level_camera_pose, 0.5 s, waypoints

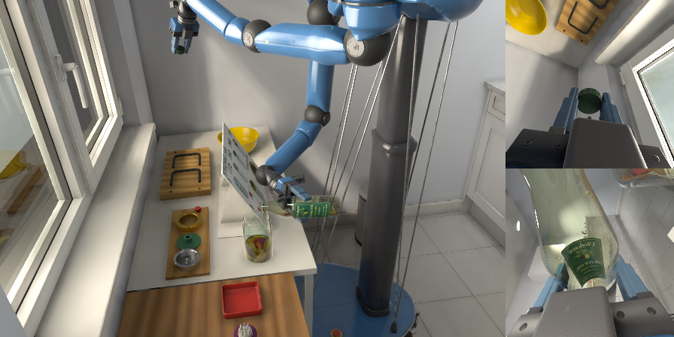R 117 751 1025, 51 6 -86, -13 99 -1, 71. L -298 359 1543, -35 87 34, -85 -15 -51, 35. Base. Camera 925, -3 50 86, 100 6 0
R529688506551506414487599499071 L426590636465587534415485449035 B500500500

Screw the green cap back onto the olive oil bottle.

R529688506551506414487599499065 L426590636465587534415485449026
